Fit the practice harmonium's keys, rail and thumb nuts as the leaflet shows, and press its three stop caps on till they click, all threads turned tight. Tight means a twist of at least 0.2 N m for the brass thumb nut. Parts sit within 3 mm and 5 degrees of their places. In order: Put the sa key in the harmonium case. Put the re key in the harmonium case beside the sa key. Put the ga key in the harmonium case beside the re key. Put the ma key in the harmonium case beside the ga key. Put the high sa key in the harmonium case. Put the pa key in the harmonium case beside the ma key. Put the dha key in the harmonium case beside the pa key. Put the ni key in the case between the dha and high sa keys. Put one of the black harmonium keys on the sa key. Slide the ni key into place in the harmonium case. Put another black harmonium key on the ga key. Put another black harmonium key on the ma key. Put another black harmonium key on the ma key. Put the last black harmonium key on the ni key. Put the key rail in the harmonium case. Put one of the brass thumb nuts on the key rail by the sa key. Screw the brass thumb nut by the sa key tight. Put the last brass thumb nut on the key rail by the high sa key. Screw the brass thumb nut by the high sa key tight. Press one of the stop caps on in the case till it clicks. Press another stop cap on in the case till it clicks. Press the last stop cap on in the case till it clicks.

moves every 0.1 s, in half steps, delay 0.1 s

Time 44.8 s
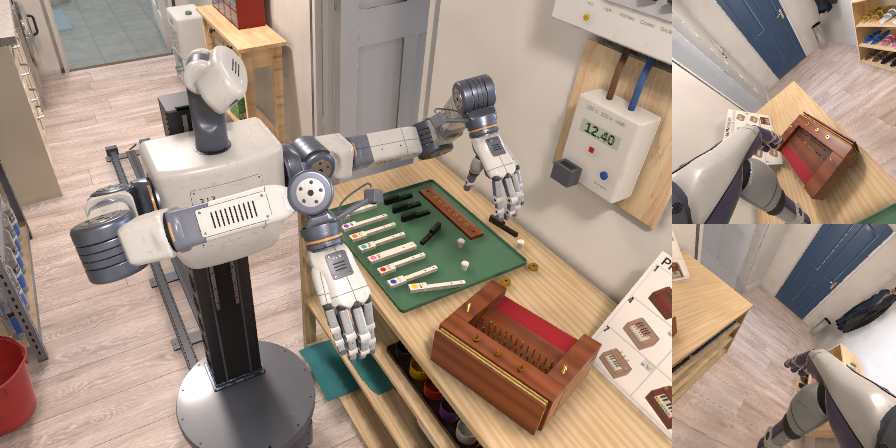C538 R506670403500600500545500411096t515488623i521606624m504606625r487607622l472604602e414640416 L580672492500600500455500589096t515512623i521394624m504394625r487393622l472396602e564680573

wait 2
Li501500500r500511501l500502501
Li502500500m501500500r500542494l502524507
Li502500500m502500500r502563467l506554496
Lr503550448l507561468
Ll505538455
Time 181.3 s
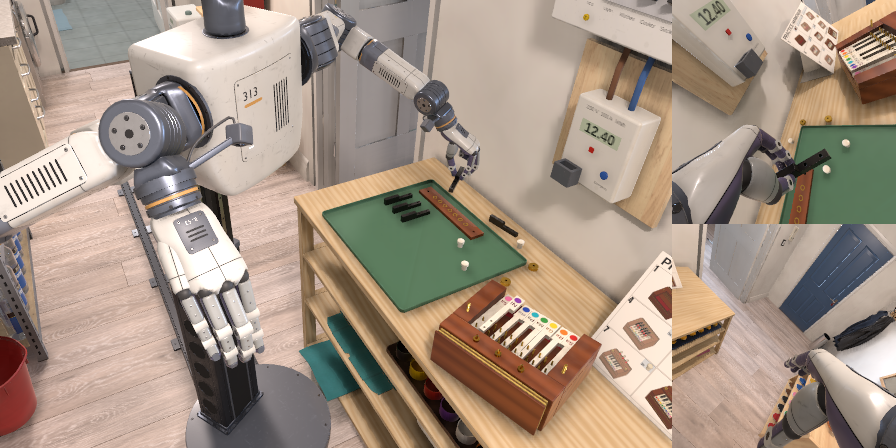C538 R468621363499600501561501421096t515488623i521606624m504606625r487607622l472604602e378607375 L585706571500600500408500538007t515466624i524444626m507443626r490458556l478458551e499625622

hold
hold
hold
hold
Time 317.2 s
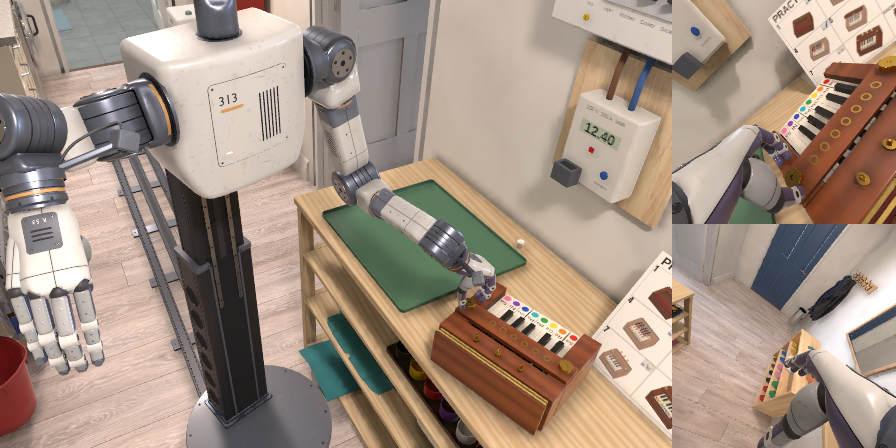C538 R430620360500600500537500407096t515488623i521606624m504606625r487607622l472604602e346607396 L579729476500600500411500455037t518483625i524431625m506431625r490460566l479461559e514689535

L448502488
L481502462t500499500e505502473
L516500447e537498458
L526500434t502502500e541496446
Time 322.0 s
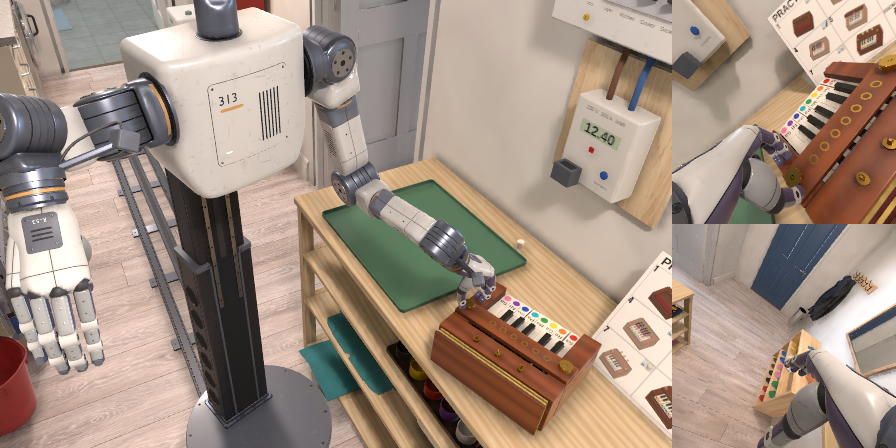C538 R430620360500600500537500407096t515488623i521606624m504606625r487607622l472604602e346607396 L579729476500600500411500455038t518484625i524431625m506431626r490460566l479461559e513689535

L501500508t496490499
Lt499494499
Lt501497500
L499500498t502502500
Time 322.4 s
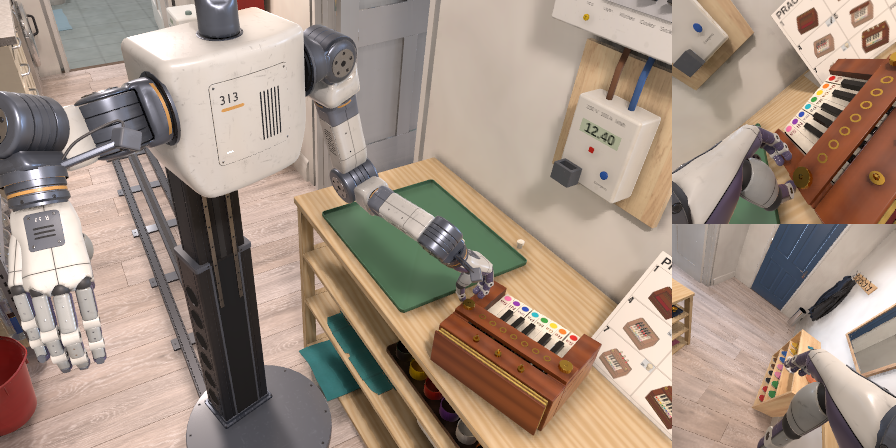C538 R430620360500600500537500407096t515488623i521606624m504606625r487607622l472604602e346607396 L579729478500600501411500455027t512473624i524431625m506431626r490460566l479461559e512689538

Lt503503500
L486500497
L456500491t504503501
L449500479
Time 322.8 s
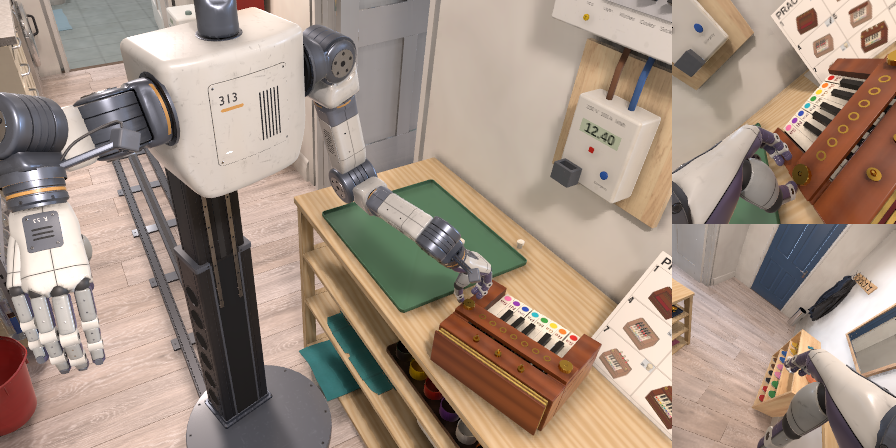C538 R430620360500600500537500407096t515488623i521606624m504606625r487607622l472604602e346607396 L577729478500600501411500455029t514475624i524431625m506431626r490460566l479461559e512689538

L479500463t500500501
L515500449t499499500e530500456
L527500436e543496449
L532502454i500510499e538494464
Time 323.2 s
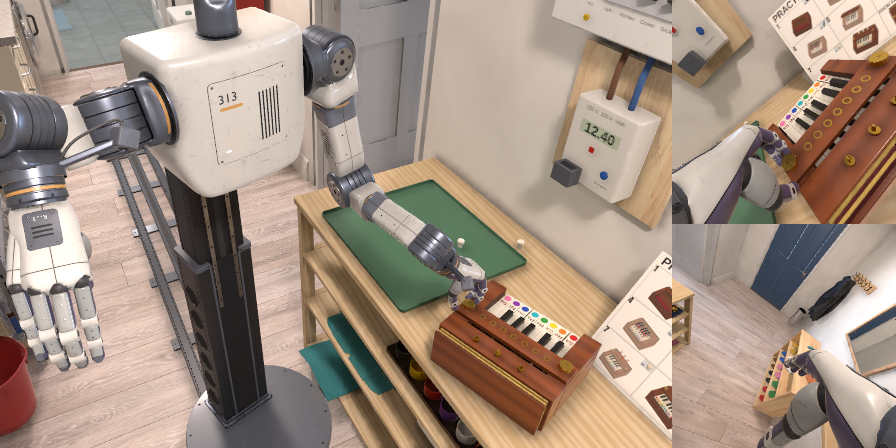C538 R430620361500600500537500407096t515488623i521606624m504606625r487607622l472604602e346607396 L574729472500600501411501454035t515476625i524424626m506428626r490460566l479461559e511690533

L542502492i499506499m501507498
L538500533i500501500m500507498
L513498546i500499500m500501499
L490498542
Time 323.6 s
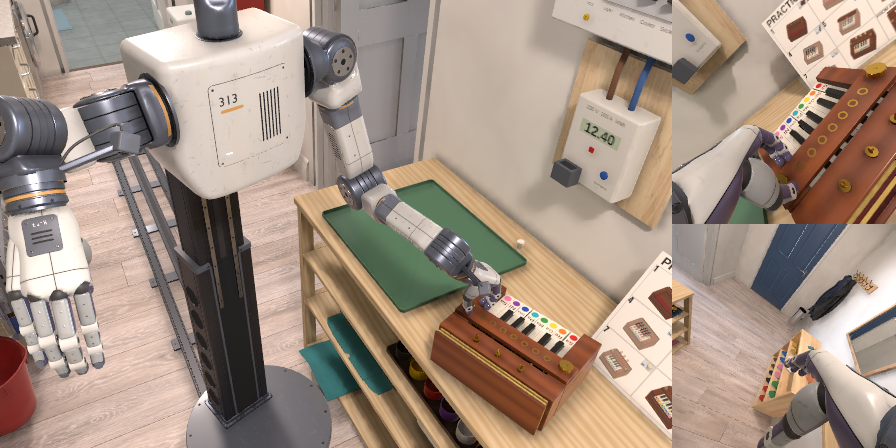C538 R430621359500600501537501407096t515488623i521606624m504606625r487607622l472604602e346607396 L581729471500600501411500455029t516476625i524432625m506432625r490460566l479461559e517689531

L486500542m500499500
L475502535t492495499
L453502516t492490498
L449500490
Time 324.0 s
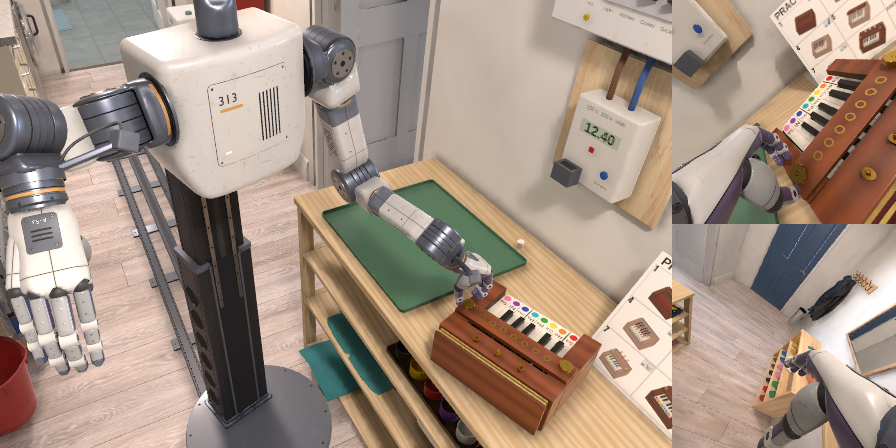C538 R430620360500600500537500407096t515488623i521606624m504606625r487607622l472604602e346607396 L577729478500600501411500455032t515478625i524431625m506431625r490460566l479461559e513689538

L482500464t500499500e500504472
L516500447t502501500e525502452
L528500434t502501501e531500441
L530502450i500508499
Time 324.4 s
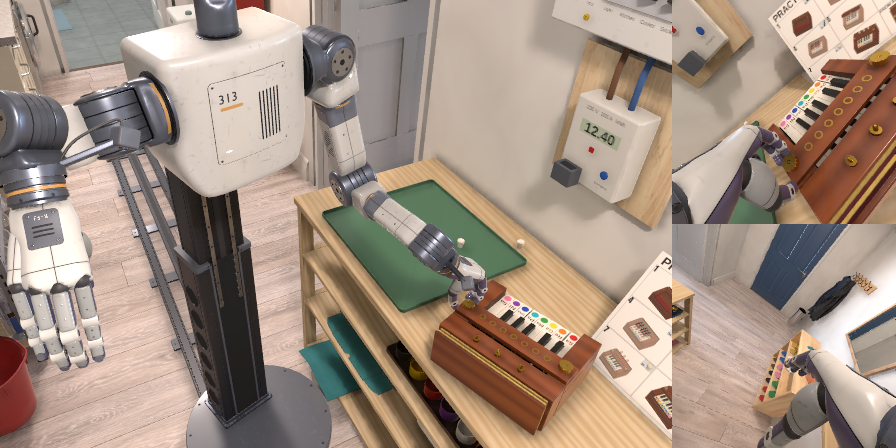C538 R430620361500600500537500407096t515488623i521606624m504606625r487607622l472604602e346607396 L575729472500600501411501454034t514475624i524425626m506428626r490460566l479461559e512690534

L540502493
L538500533i500501500m500506499
L513498546m500501500
L490498542i500499500
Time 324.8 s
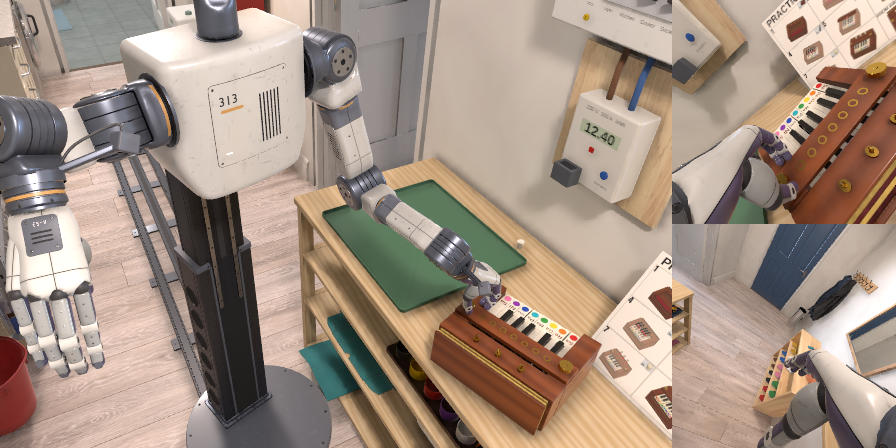C538 R430621359500600501537501407096t515488623i521606624m504606625r487607622l472604602e346607396 L581730471500600501411500455030t516476625i524432625m506431625r490460566l479461559e517689531

L486500542t496498499
L475502535t492494498
L453502516t492490498
L449500490t496492498e477504500
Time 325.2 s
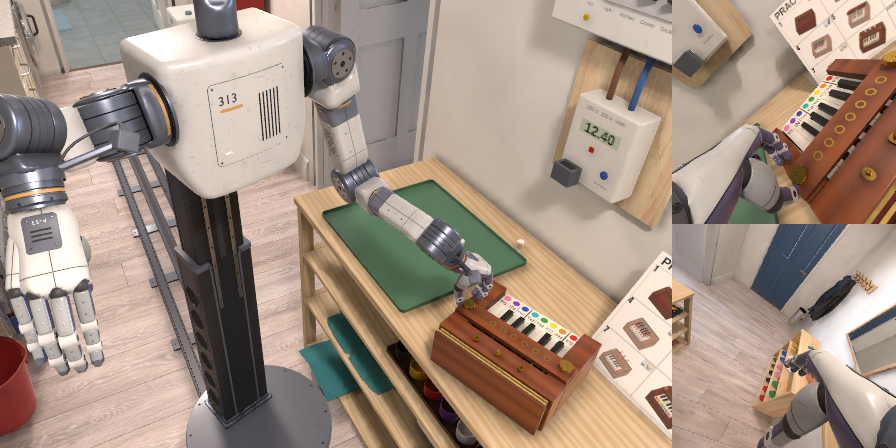C538 R430620360500600500537500407096t515488623i521606624m504606625r487607622l472604602e346607396 L577729478500600501411500455032t515478624i524431625m506431625r490460566l479461559e513689538

L481500462t500499500e502504471
L516500447t502501501e522502451
L528500434i501504500
L531502452i501509499
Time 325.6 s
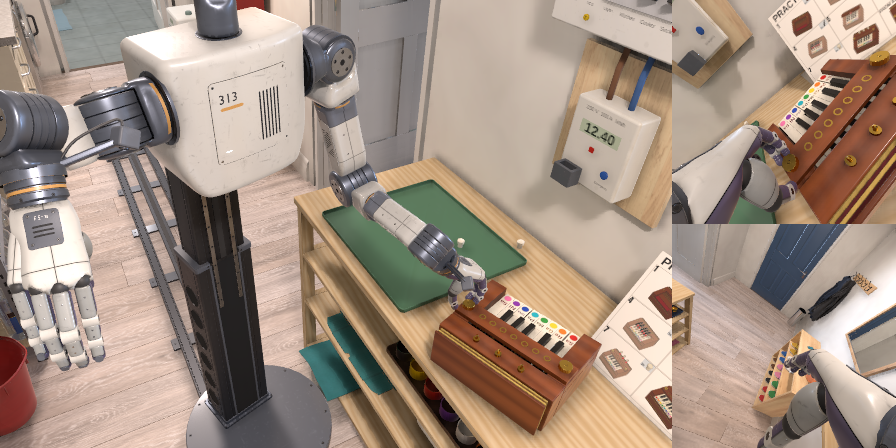C538 R430620361500600500537500407096t515488623i521606624m504606625r487607622l472604602e346607396 L574729472500600501411501454034t514475624i524425626m506428626r490460566l479461559e512690534

L540502493
L539500534i500501500m500506499
L513498546i500499500m500502500
L490498540m500501500
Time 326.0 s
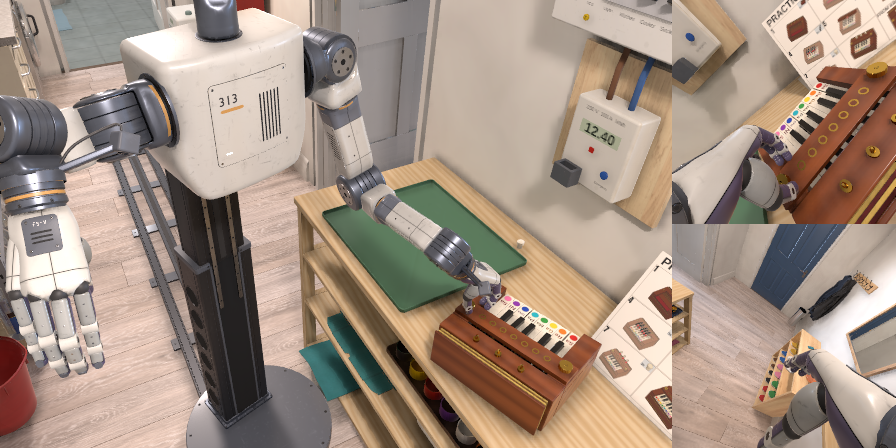C538 R430621359500600501537501407096t515488623i521606624m504606625r487607622l472604602e346607396 L581730471500600501411500455031t517477625i524432625m506431625r490460566l479461559e517689531

L485500540m500499500
L475502535t491495499
L450502519t489491498e474502527
L450500491t494492498
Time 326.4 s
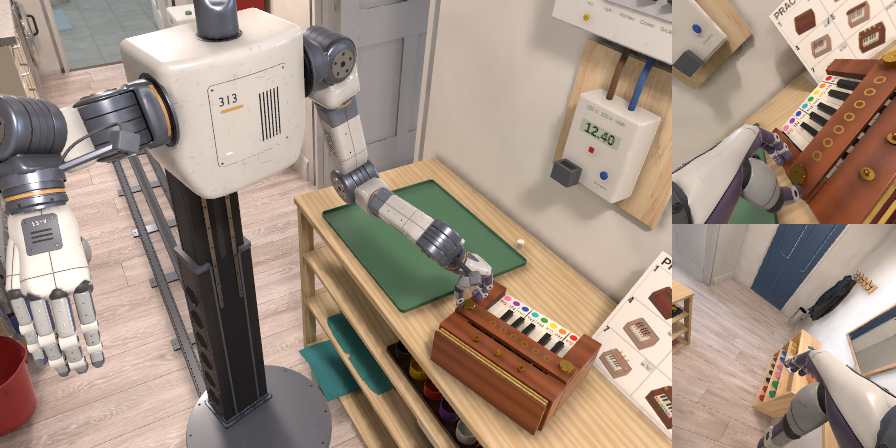C538 R430621359500600500537500407096t515488623i521606624m504606625r487607622l472604602e346607396 L577729477500600501411500454032t516478625i524431625m506431625r490460566l479461559e513689537

L482500464t499499500
L516502447t502501500
L526502434i500504500
L530502450t502501500i500508499
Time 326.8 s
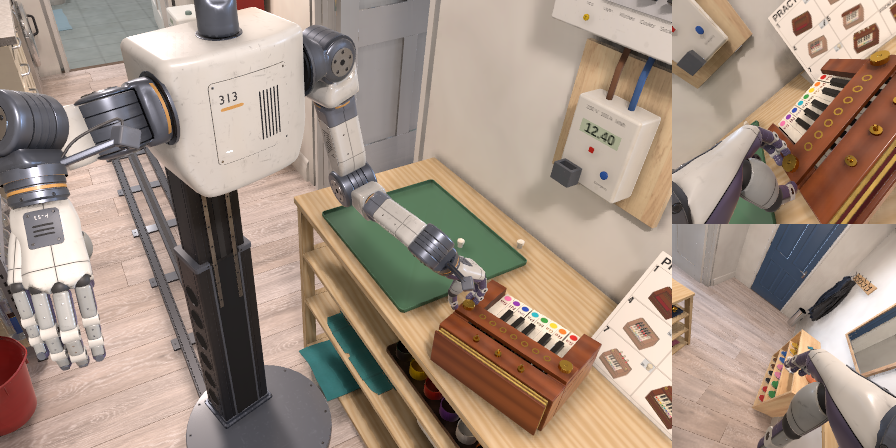C538 R430620361500600500537500407096t515488623i521606624m504606625r487607622l472604602e346607396 L574730472500600501411501454034t514475624i524425626m506428626r490460566l479461559e512690534

L542498492i499505499m501506498
L539498534i500501500m500507499
L513498546i500499500m500502499
L490500540m500500501e492498540
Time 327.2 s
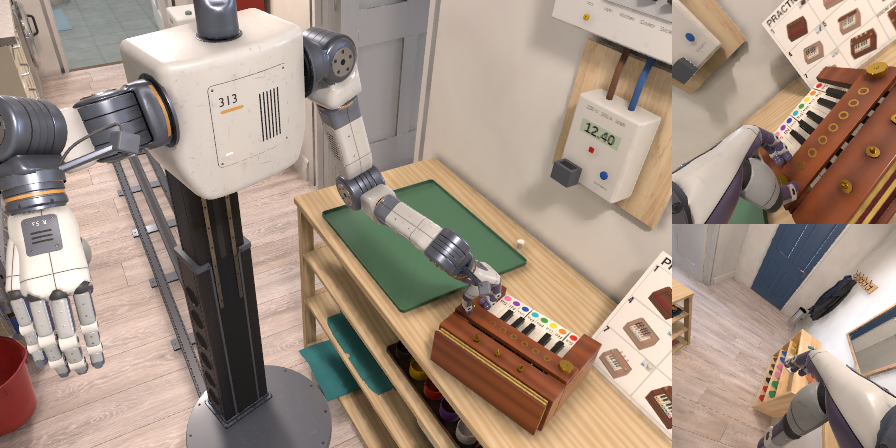C538 R430621359500600500537500407096t515488623i521606624m504606625r487607622l472604602e346607396 L581730471500600501411500455030t517477624i524432625m506431625r490460566l479461559e516689530

L485500540t495498500m500499500e490496542
L473502536
L448502520t489491499
L450500491t494492499
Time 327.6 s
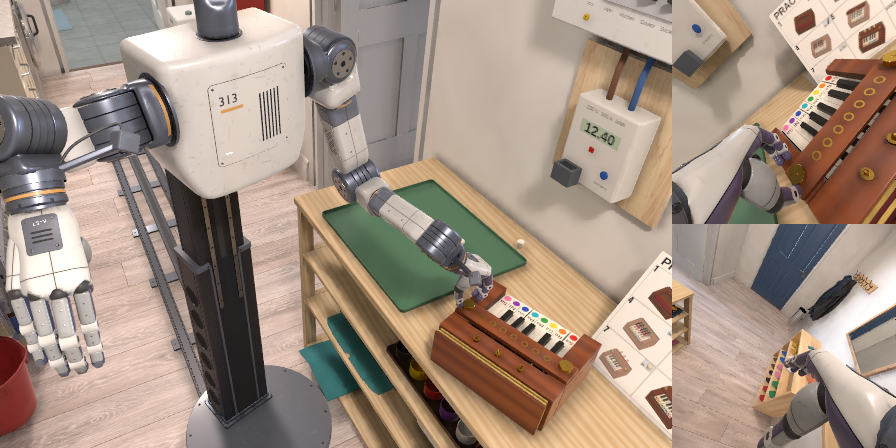C538 R430621359500600500537500407096t515488623i521606624m504606625r487607622l472604602e346607396 L577730477500600501411500454033t516479625i524431625m506431625r490460566l479461559e514689538

L482500464t499498500
L516500447t501501500
L528500434t502501500
L532502449t502501500i501508499
